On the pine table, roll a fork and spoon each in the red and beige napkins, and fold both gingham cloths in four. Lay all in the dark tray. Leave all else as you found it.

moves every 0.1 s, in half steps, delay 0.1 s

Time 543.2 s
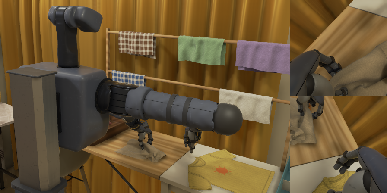C517 R556645539500600500486500599040t515519624i524574625m506574625r490540566l479539560e561574440 L507667584501600501429502429022t515469623i523432625m506432625r490457555l478458551e416603599

L504480505
L503480503503500497500
L503484503
L503490503
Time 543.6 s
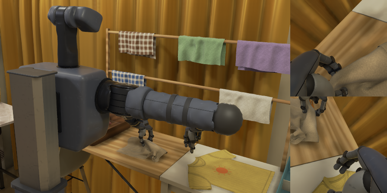C517 R556645539500600500486500599040t515519624i524574625m506574625r490540566l479539560e561574440 L508663585504600503429505429022t515469623i523432625m506432625r490457555l478458551e416602600

hold
L500498500
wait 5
L501496502502500499500
L504490505
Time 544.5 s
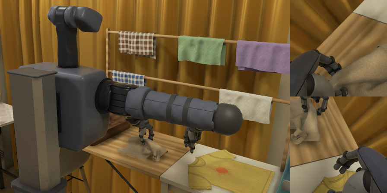C517 R556645539500600500486500599040t515519624i524574625m506574625r490540566l479539560e561574440 L508662585504600503429505429022t515469623i523432625m506432625r490457555l478458551e416601600

L507482508501498498500
L510478514503498497500e504484505
L511472515503498497500e506480505
L512470517503498497500e504480505
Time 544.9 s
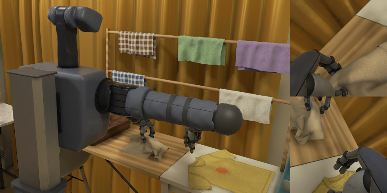C517 R556646539500600500486500599040t515519624i524574625m506574625r490540566l479539560e561574440 L509659587505600505430507429022t515469623i523432625m506432625r490457555l478458551e416599601

L512470517
L511470515503500497500
L511468515503498497500
L511468515501498498500
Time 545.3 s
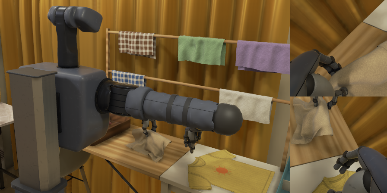C517 R556645539500600500486500599040t515519624i524574625m506574625r490540566l479539560e561574440 L512652591507599508431510428022t515469623i523432625m506432625r490457555l478458551e417595601

L513464515501498498500
L513464517
L511466515501500498500
L510468514503500497500
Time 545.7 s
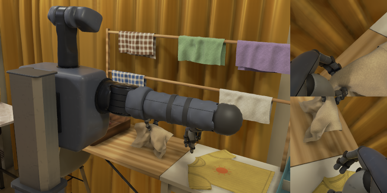C517 R556645539500600500486500599040t515519624i524574625m506574625r490540566l479539560e561574440 L515645595508599509432512427022t515469623i523432625m506432625r490457555l478458551e418592602

L507478510
L506486505
L502492501
hold
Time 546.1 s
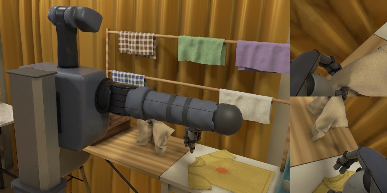C517 R556645539500600500486500599040t515519624i524574625m506574625r490540566l479539560e561574440 L517640597509599510432514428022t515469623i523432625m506432625r490457555l478458551e419590602

hold
hold
hold
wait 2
L501498502500498500500
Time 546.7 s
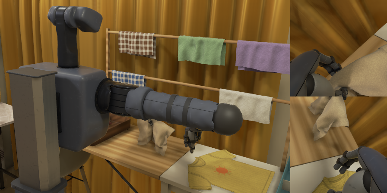C517 R556645539500600500486500599040t515519624i524574625m506574625r490540566l479539560e561574440 L517639597509599510432514428022t515469623i523432625m506432625r490457555l478458551e419589602

L504490507e504488501
L508482512500498500500
L512474519500496500500
L515468523500494500500
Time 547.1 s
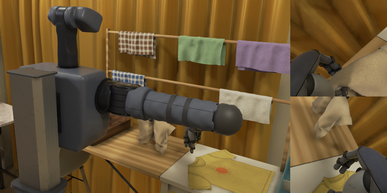C517 R556645539500600500486500599040t515519624i524574625m506574625r490540566l479539560e561574440 L518637599509599510434514426022t515469623i523432625m506432625r490457555l478458551e420588602

L515470521500494500500
L511478515500496500500
L504490507500496500500
L498498499
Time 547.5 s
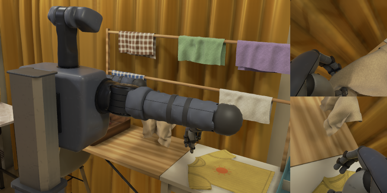C517 R556645539500600500486500599040t515519624i524574625m506574625r490540566l479539560e561574440 L521631603509599511437514424022t515469623i523432625m506432625r490457555l478458551e422585602

L494504493
L493506492
L490508488500498500500
L490508486
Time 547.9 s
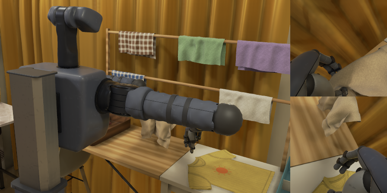C517 R556645539500600500486500599040t515519624i524574625m506574625r490540566l479539560e561574440 L520632602509599511437514423022t515469623i523432625m506432625r490457555l478458551e422585602

L489510485
L488514483500498500500e498502501
L487516479
L485518477
